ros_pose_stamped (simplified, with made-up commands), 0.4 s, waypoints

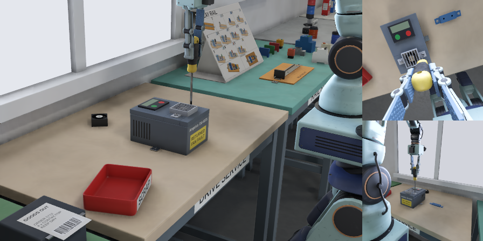R 430 117 272, 0 0 -100, -3 -100 0, 31. Base. Camera -253 1296 593, 48 -80 -36, -85 -53 3
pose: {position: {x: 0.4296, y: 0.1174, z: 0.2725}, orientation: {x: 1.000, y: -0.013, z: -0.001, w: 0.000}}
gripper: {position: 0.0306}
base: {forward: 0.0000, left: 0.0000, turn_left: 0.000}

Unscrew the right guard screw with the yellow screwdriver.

pose: {position: {x: 0.4293, y: 0.1152, z: 0.2695}, orientation: {x: 0.898, y: 0.440, z: -0.001, w: 0.001}}
gripper: {position: 0.0223}
base: {forward: 0.0000, left: 0.0002, turn_left: 0.000}
